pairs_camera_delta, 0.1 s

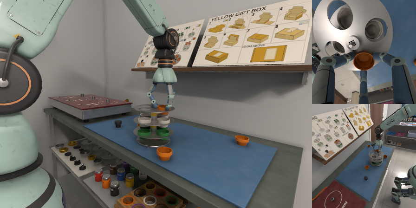R 32 6 670, -2 98 18, 99 5 -14, 49, tips 0 -33 146, 28 17 146, -29 15 146. Base. Camera 291, 2 -99 -17

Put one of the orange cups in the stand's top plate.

position x=+0 y=-2 z=+0 grip=+5 thumb thumb_x=+0 thumb_y=-3 thumb_z=+0 index index_x=+3 index_y=+2 index_z=+0 middle middle_x=-3 middle_y=+1 middle_z=+0 | base forward=+0 left=+0 turn_left=+0.0
